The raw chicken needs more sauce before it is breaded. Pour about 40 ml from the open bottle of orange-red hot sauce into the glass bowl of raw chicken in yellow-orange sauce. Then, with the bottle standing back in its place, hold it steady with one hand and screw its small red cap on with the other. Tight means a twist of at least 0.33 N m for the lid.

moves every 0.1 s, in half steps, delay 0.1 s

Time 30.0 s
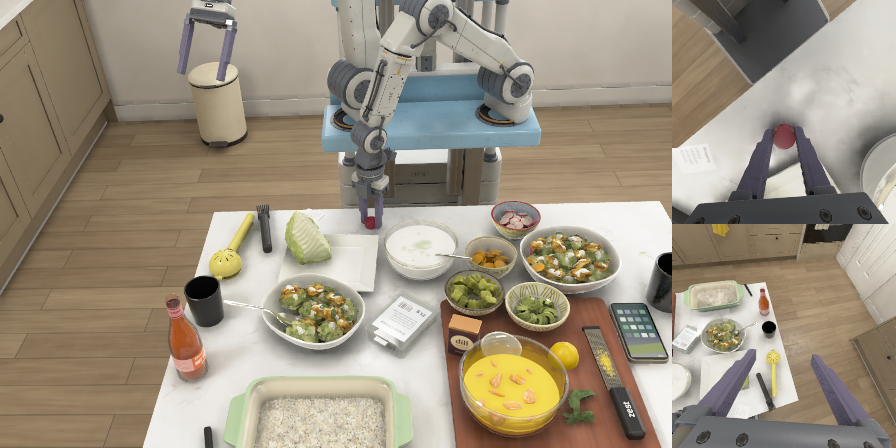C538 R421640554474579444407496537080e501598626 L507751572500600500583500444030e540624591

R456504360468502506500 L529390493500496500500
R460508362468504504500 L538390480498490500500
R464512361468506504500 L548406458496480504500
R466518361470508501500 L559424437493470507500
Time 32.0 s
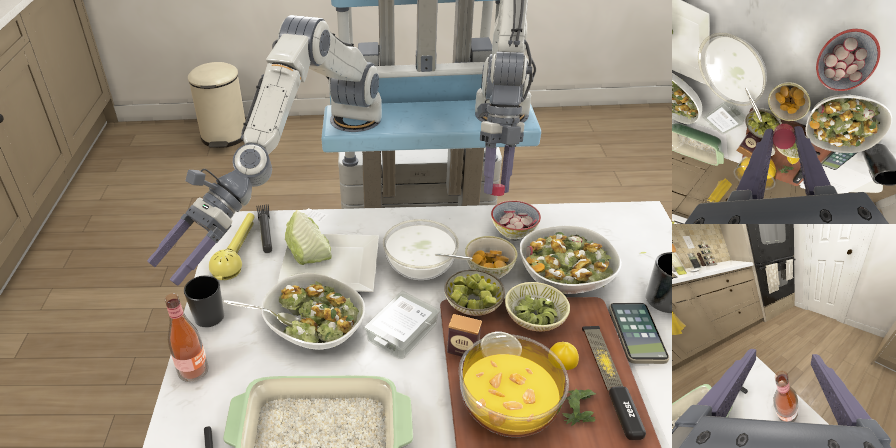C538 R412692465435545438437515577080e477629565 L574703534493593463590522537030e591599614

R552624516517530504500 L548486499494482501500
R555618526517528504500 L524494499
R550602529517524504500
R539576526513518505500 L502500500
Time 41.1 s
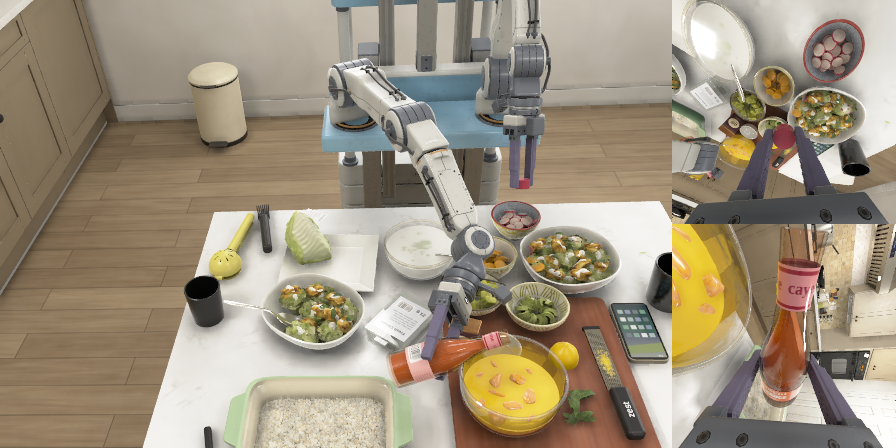C538 R527716429462528412466407485062e528669548 L585700533497591458584525548030e592598619

hold
hold
hold
hold
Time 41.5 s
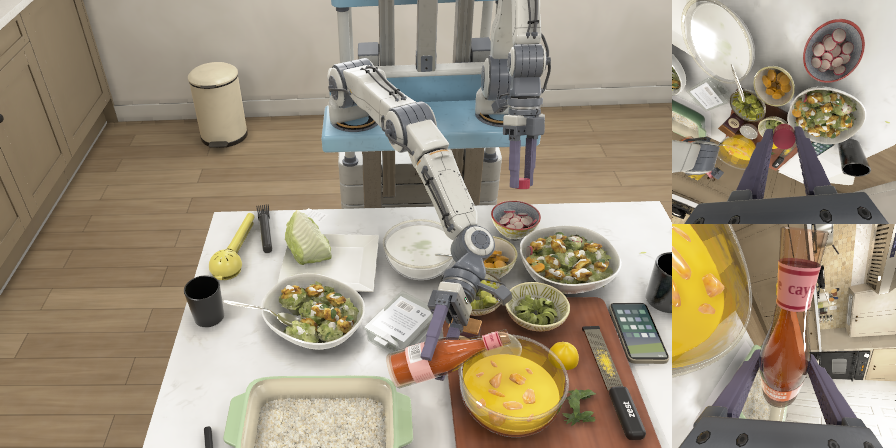C538 R527717429462528412466407485062e528669548 L585700533497591458584525548030e592598619

hold
R500496500498500504500
R500496500499500508500
R500496500499500510500
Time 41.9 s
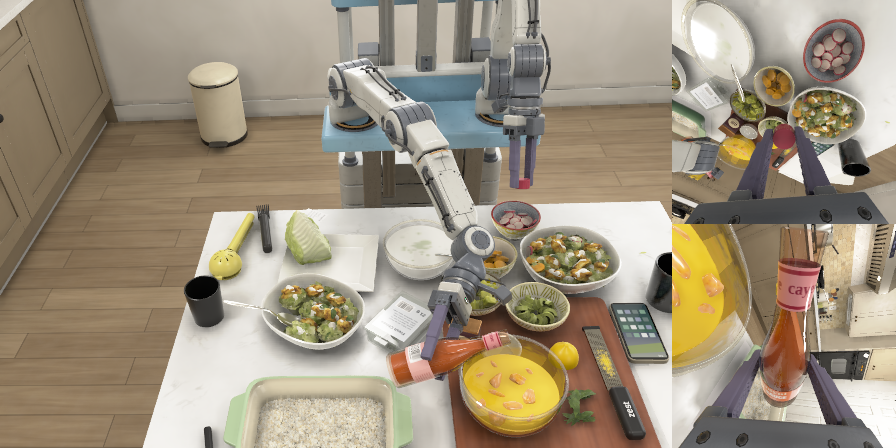C538 R527716429461528412467407485062e528669548 L585700533497591458584525548030e592598619

R500498502499500510500
R500498502499500510500
R500498502499500510500
R500496500499500510500
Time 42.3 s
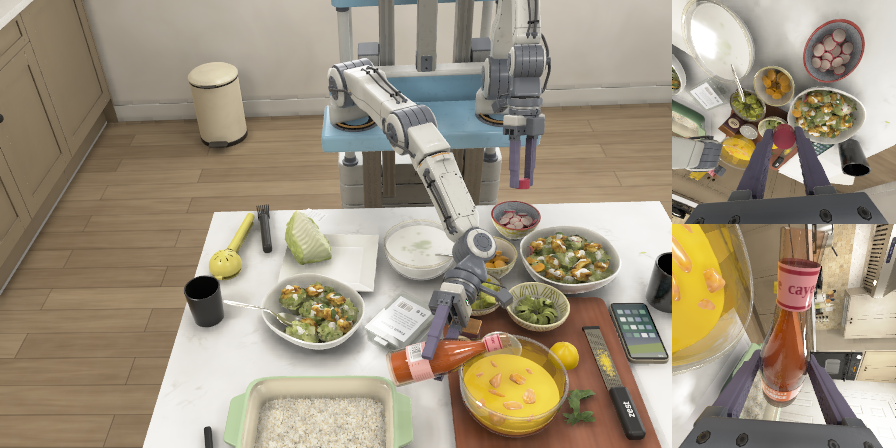C538 R527716429460525412473405485062e529672548 L585700533497591458584525548030e592598619

R500494500499500508500
R500496500499500508500
R500496500
R500498500501500506500
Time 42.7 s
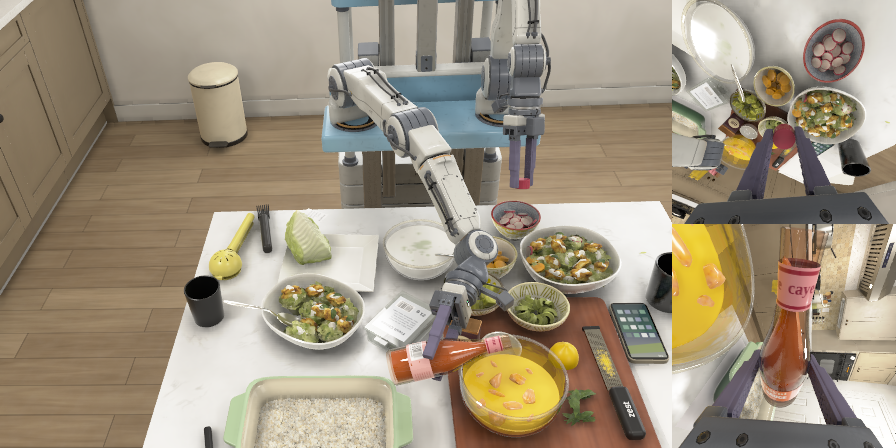C538 R527716429459523412478404486062e529673548 L585700533497591458584525548030e592598619

hold
R500496502500500504500
hold
hold
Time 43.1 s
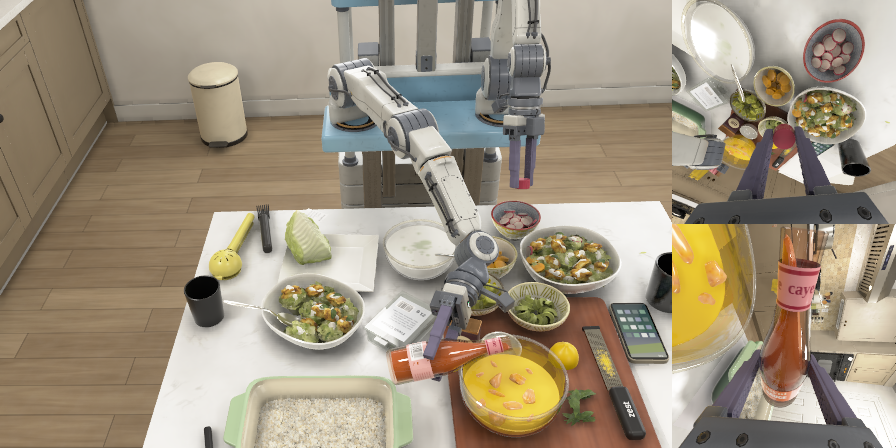C538 R527716429458522412480403485062e529673548 L585700533497591458584525548030e592598619

R500498500
R500498500
hold
hold
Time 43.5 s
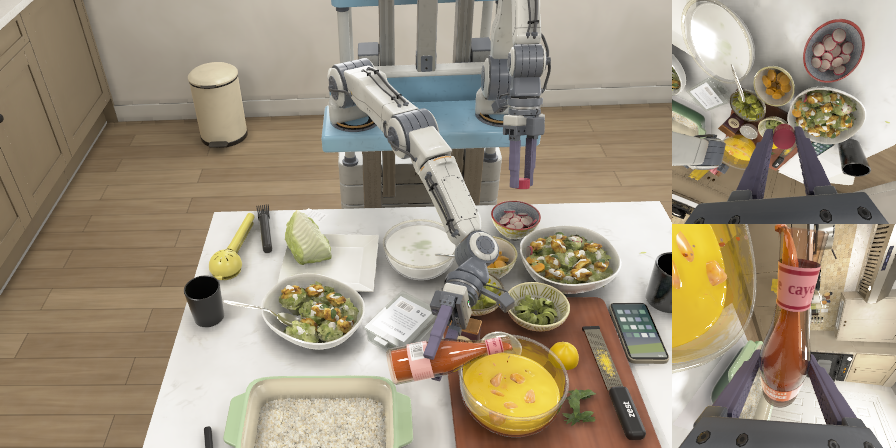C538 R527716429458522412480403485062e529673548 L585700533497591458584525548030e592598619

hold
hold
hold
hold
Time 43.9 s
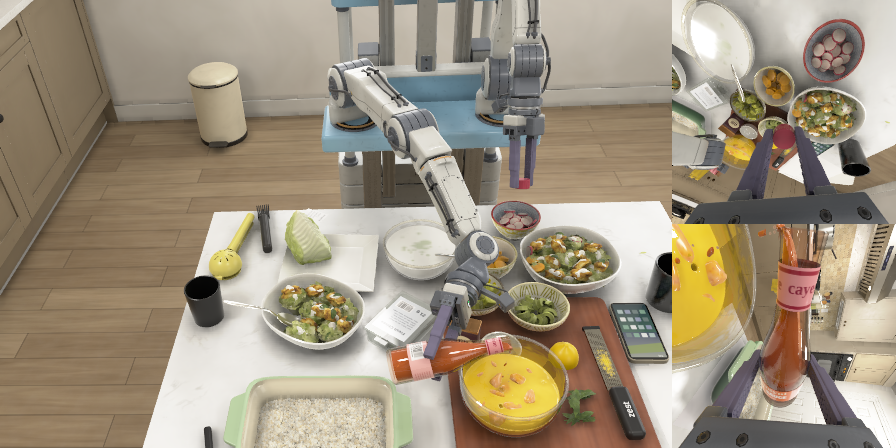C538 R527716429458522412480403485062e529673548 L585700533497591458584525548030e592598619

R500496500498500502500
hold
hold
R500498500500500502500
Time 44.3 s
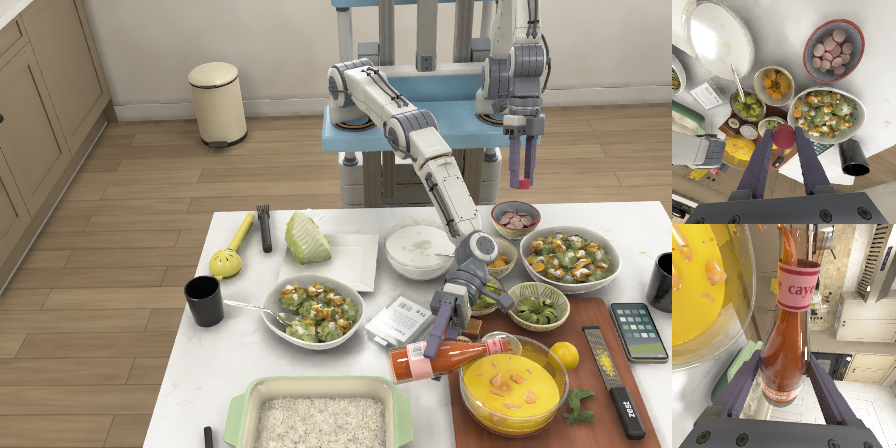C538 R527716429458522412480403486062e529674548 L585700533497591458584525548030e592598619

hold
hold
hold
hold
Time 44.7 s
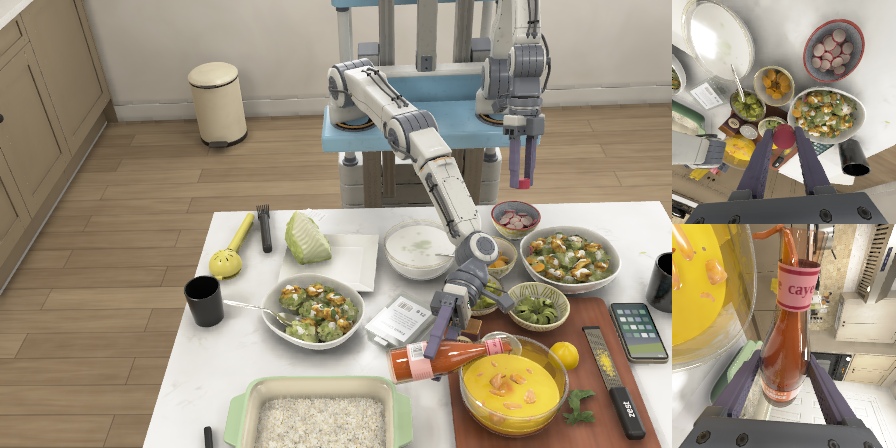C538 R527716429458522412481403485062e529674548 L585700533497591458584525548030e592598619

hold
hold
hold
R500496502498500502500
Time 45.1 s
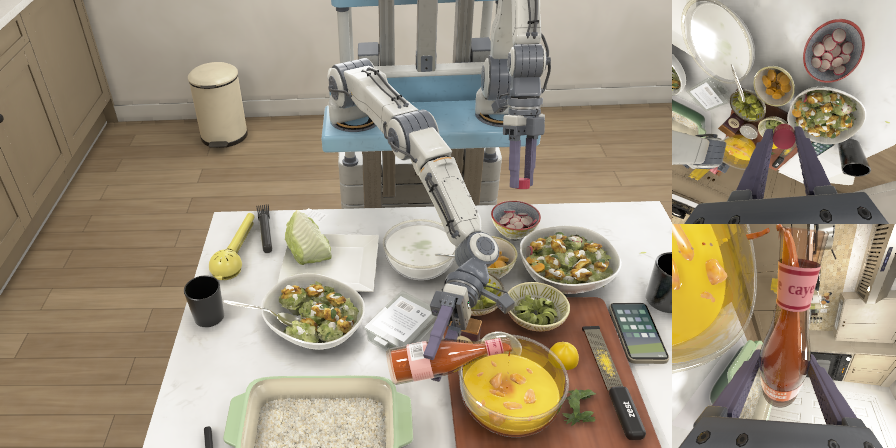C538 R527716429458522412481403485062e529674548 L585700533497591458584525548030e592598619

hold
hold
hold
hold
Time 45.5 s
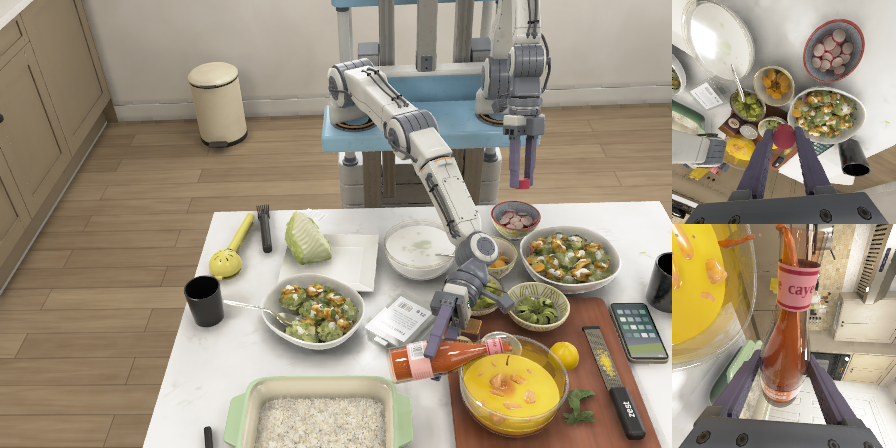C538 R527716429458521412482403486062e529674548 L585700533497591458584525548030e592598619

hold
hold
hold
R500498500500500502500
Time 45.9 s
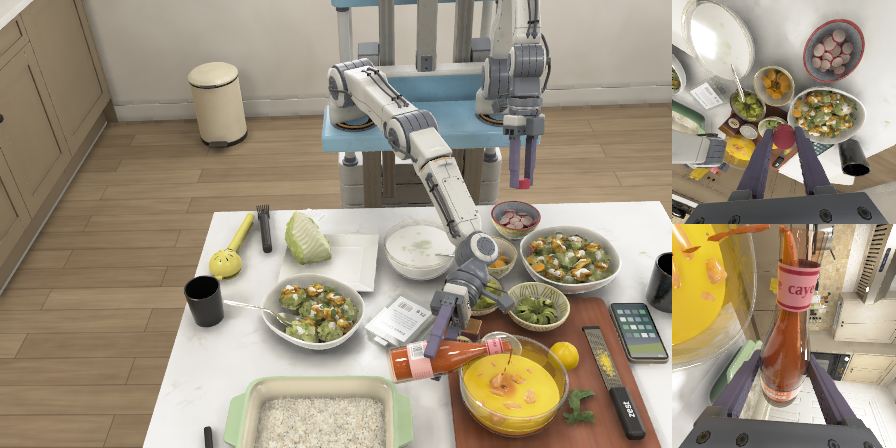C538 R527716429458521412482403486062e529674548 L585700533497591458584525548030e592598619

hold
hold
R500496500500500502500
hold
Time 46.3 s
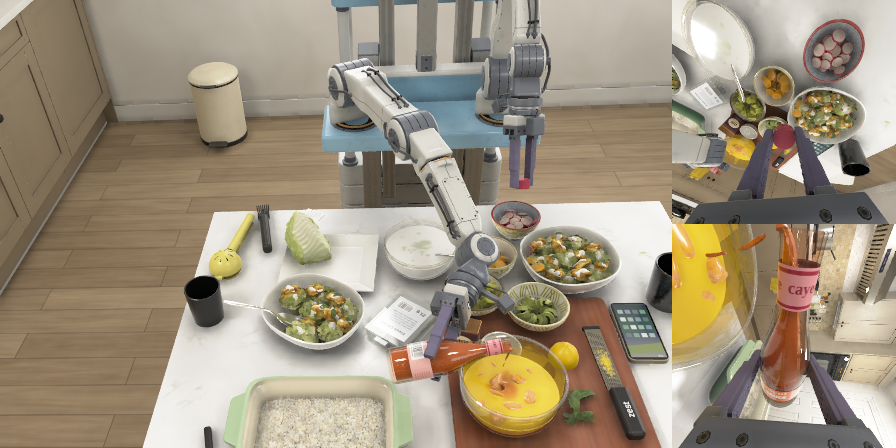C538 R527716429457521412482403486062e529674548 L585700533497591458584525548030e592598619

hold
hold
hold
hold
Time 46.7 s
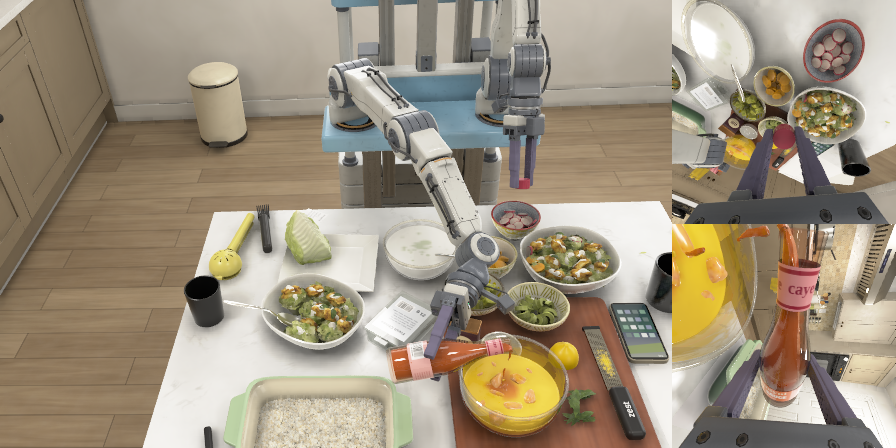C538 R527716429457521412483403485062e529674548 L585700533497591458584525548030e592598619

hold
hold
hold
hold
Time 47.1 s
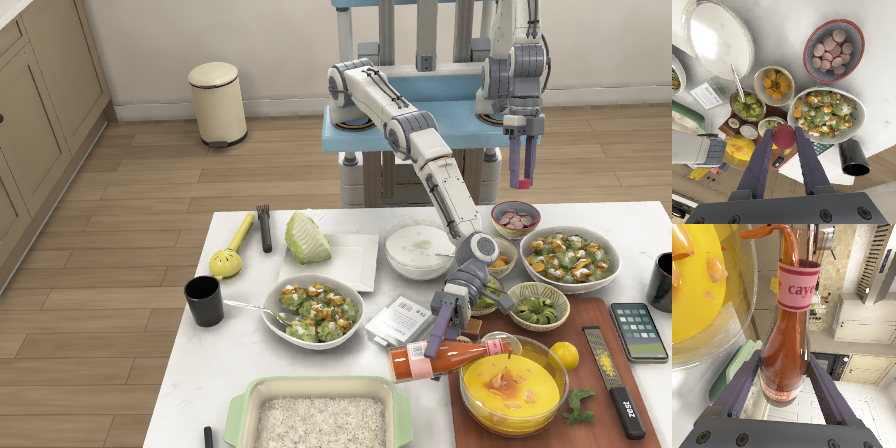C538 R527716429457521412483403485062e529674548 L585700533497591458584525548030e592598619

hold
hold
hold
hold
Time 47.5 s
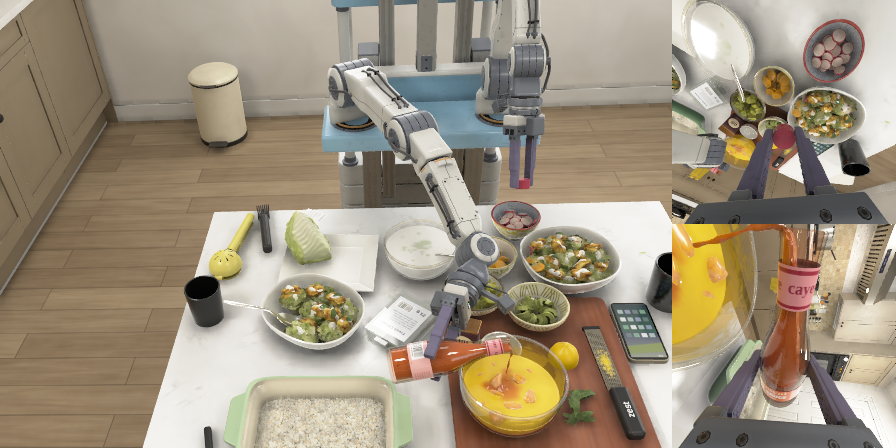C538 R527716429457521412483403485062e529674548 L585700533497591458584525548030e592598619

hold
hold
hold
hold
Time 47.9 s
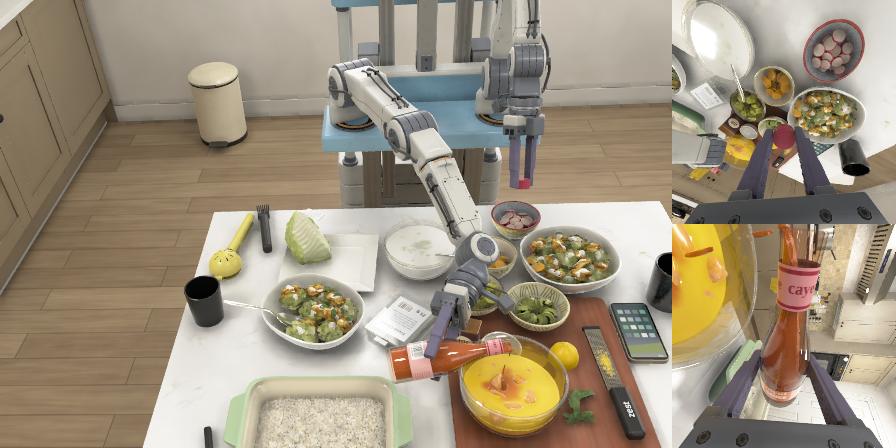C538 R527716429457521412483403485062e529674548 L585700533497591458584525548030e592598619

hold
hold
hold
hold
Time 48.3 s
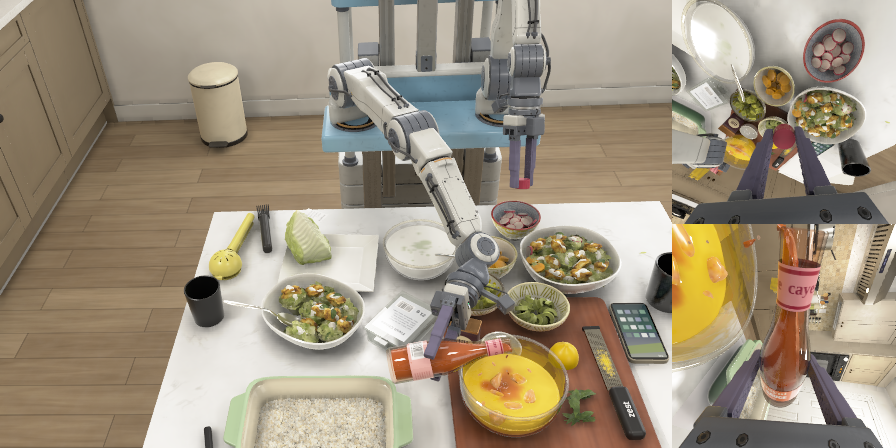C538 R527716429457521412483403485062e529674548 L585700533497591458584525548030e592598619

hold
hold
hold
hold
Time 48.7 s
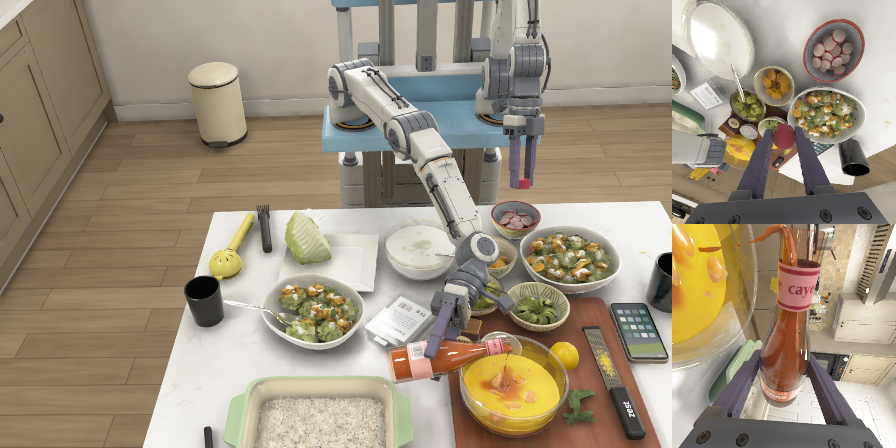C538 R527716429457521412483403485062e529674548 L585700533497591458584525548030e592598619

hold
hold
hold
hold
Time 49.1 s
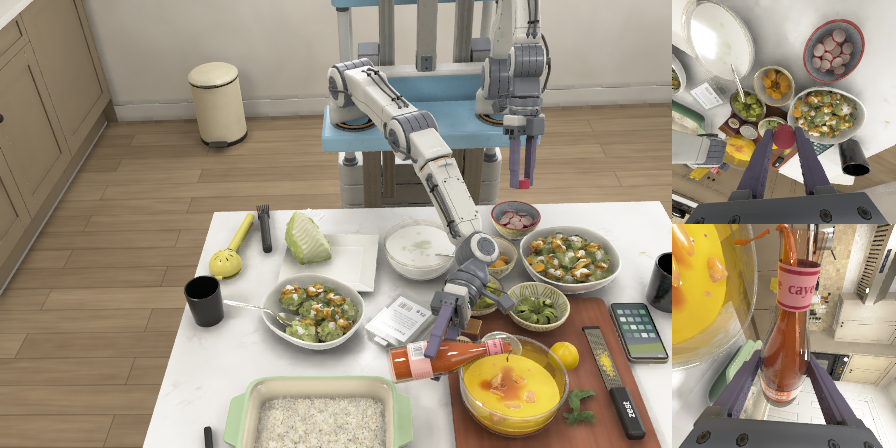C538 R527716429457521412483403485062e529674548 L585700533497591458584525548030e592598619

hold
hold
hold
hold
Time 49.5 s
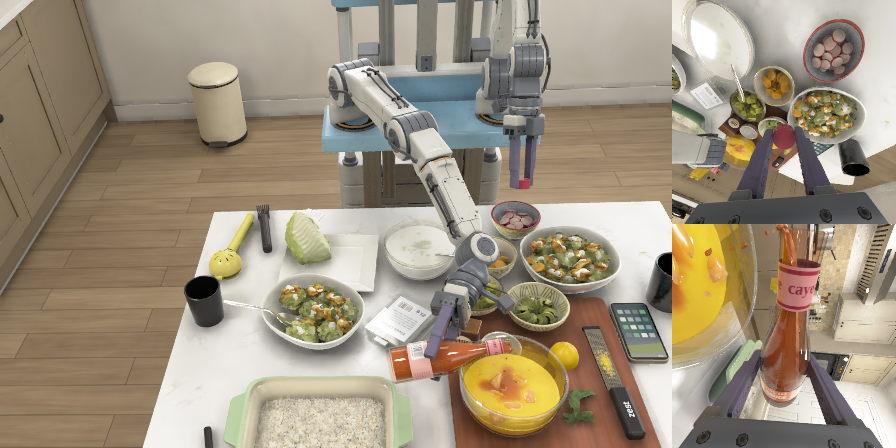C538 R527716429457521412483403485062e529674548 L585700533497591458584525548030e592598619

hold
hold
hold
hold
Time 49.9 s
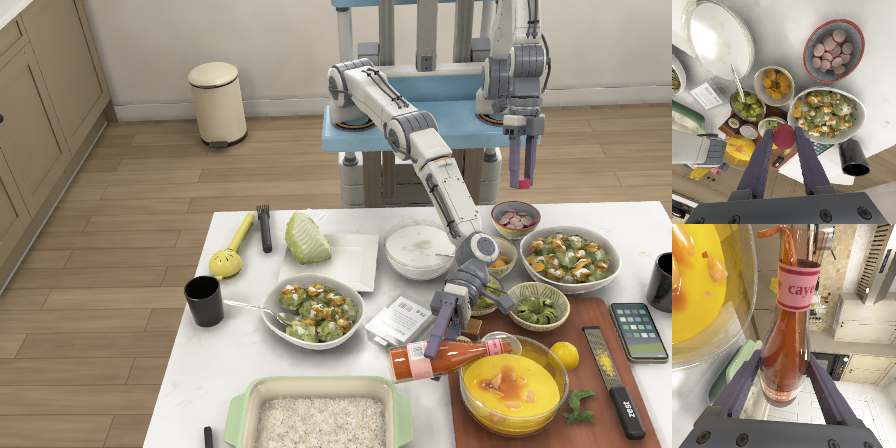C538 R527716429457521412483403485062e529674548 L585700533497591458584525548030e592598619

hold
hold
hold
hold
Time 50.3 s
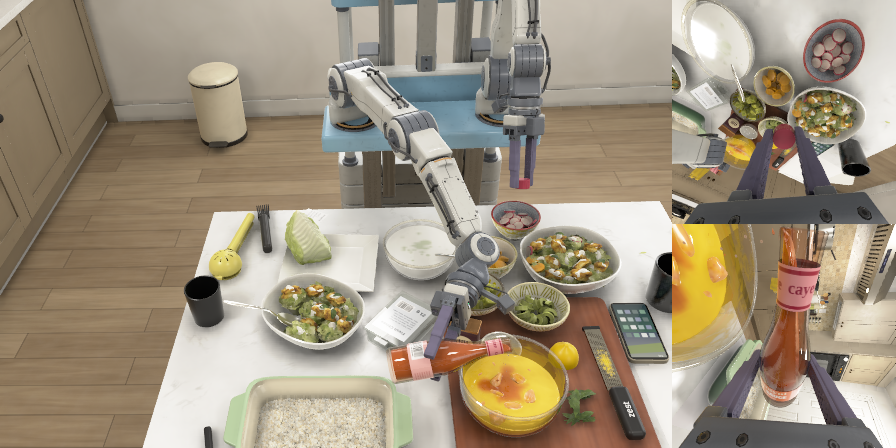C538 R527716429457521412483403485062e529674548 L585700533497591458584525548030e592598619

hold
R500496500498500502500
hold
hold
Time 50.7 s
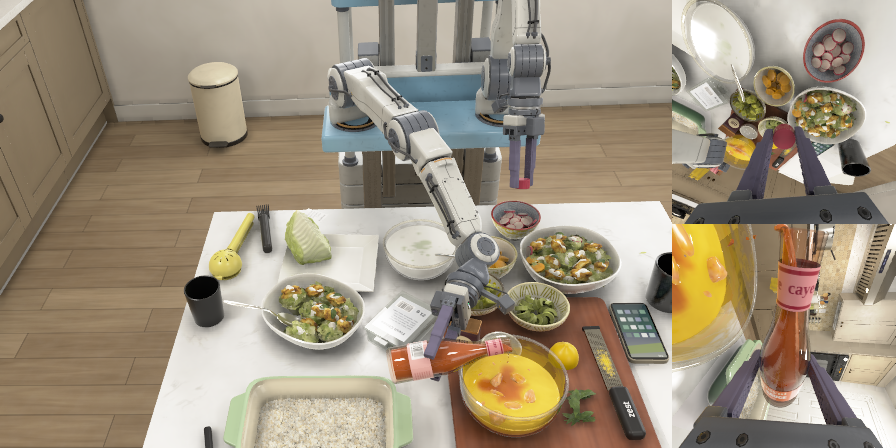C538 R527716429457520412483402486062e529674548 L585700533497591458584525548030e592598619

R500498502500500502500
hold
hold
hold
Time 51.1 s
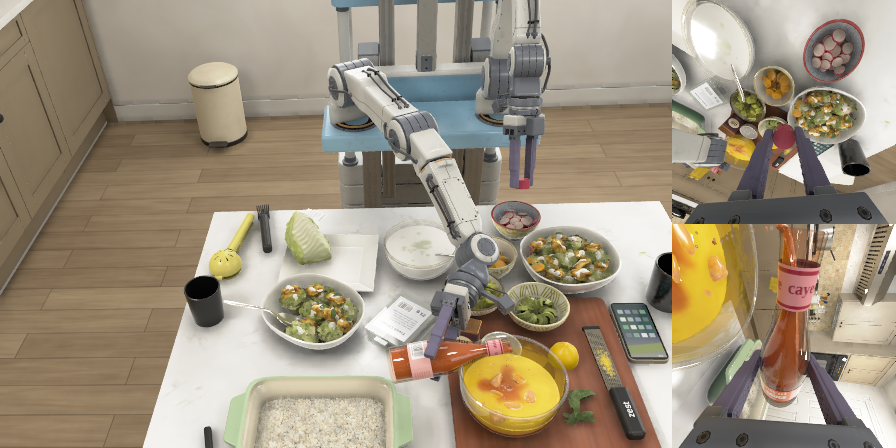C538 R527716429457520412484402486062e530675548 L585700533497591458584525548030e592598619

hold
hold
hold
hold
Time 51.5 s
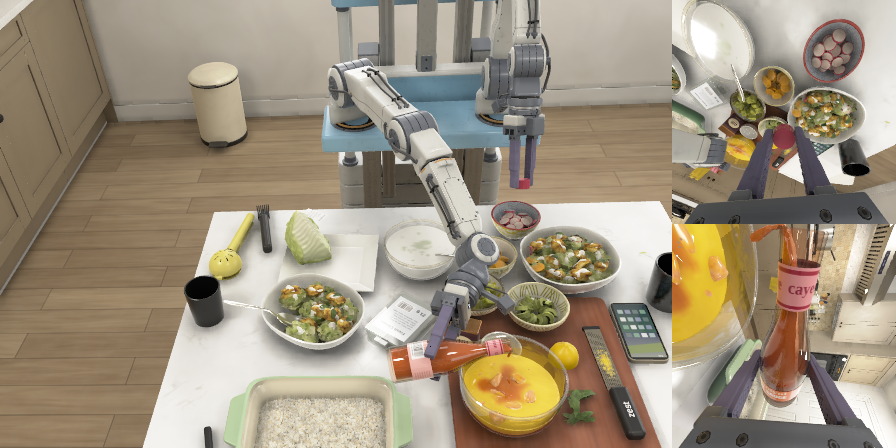C538 R527716429457520412484402485062e530675548 L585700533497591458584525548030e592598619

hold
hold
hold
hold
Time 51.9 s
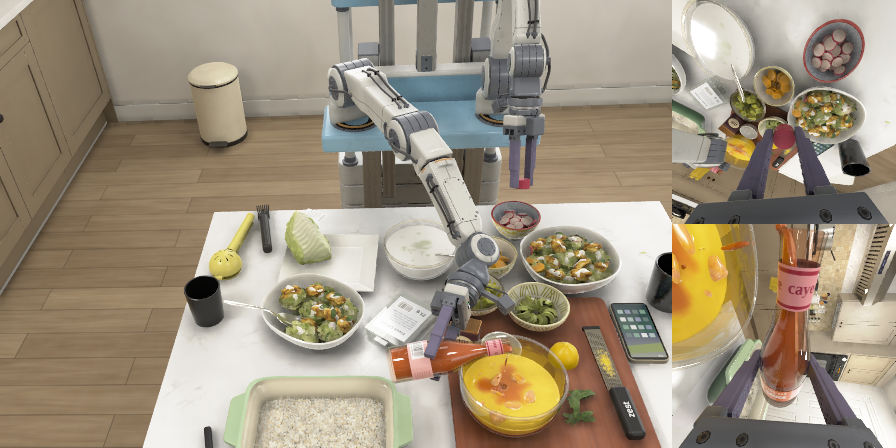C538 R527716429457520412484402485062e530675548 L585700533497591458584525548030e592598619

hold
hold
hold
hold
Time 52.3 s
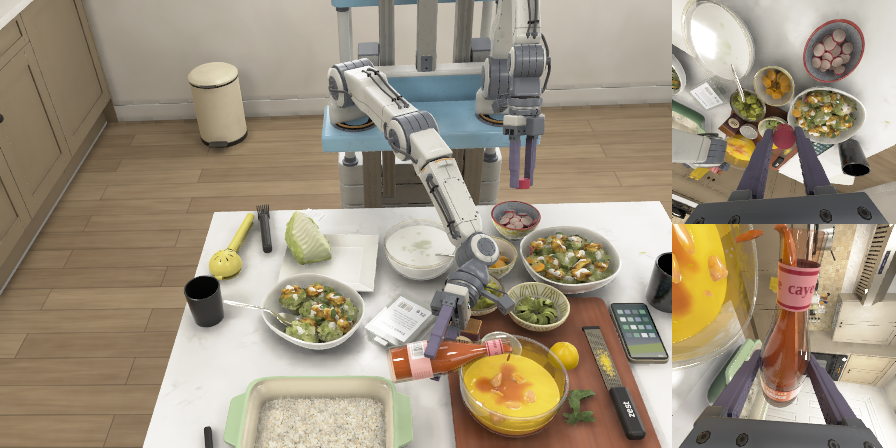C538 R527716429457520412484402485062e530675548 L585700533497591458584525548030e592598619

hold
hold
hold
hold
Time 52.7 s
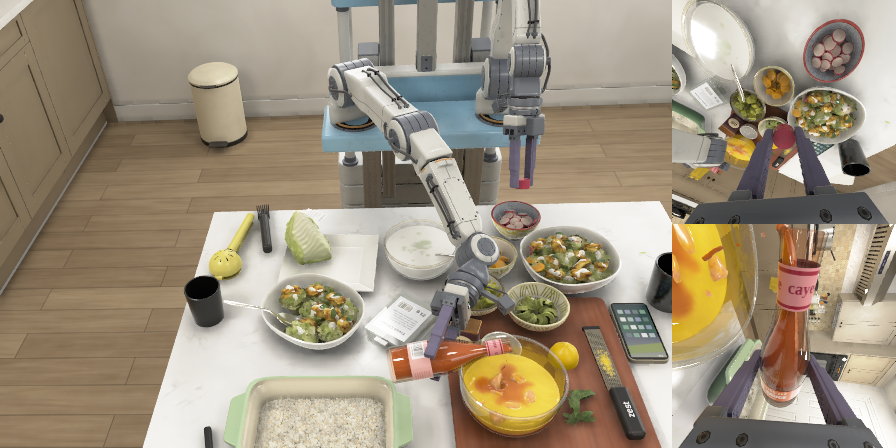C538 R527716429457520412484402485062e530675548 L585700533497591458584525548030e592598619

hold
hold
hold
hold
